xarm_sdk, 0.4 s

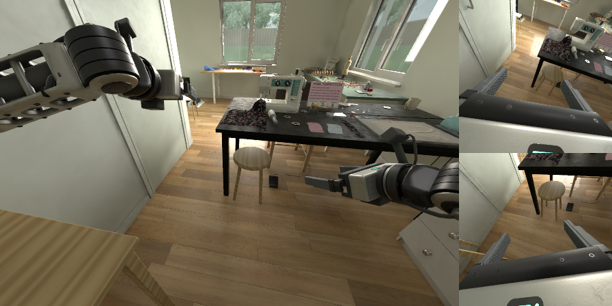R 448 -217 206, 74 35 -57, 43 -91 0, 110. L 525 204 375, 90 8 -42, 9 -100 0, 110. Base. Head 6 34. Camera 128 9 478, 82 8 -57, 10 -99 0
right.set_servo_cartesian([447.5, -217.4, 205.5, 179.9, -55.0, 25.3])
right.set_gripper_position(850)
left.set_servo_cartesian([525.5, 204.2, 374.7, 180.0, -65.1, 4.9])
left.set_gripper_position(850)
base.move(0.0, 0.0, 0.0)
head.move(5.7, 34.4)

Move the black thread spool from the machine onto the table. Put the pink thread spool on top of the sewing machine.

right.set_servo_cartesian([447.1, -217.2, 205.8, 179.8, -55.0, 25.3])
left.set_servo_cartesian([525.4, 204.2, 374.7, 180.0, -65.1, 4.9])
base.move(19.3, -0.1, -2.9)
head.move(5.7, 34.3)
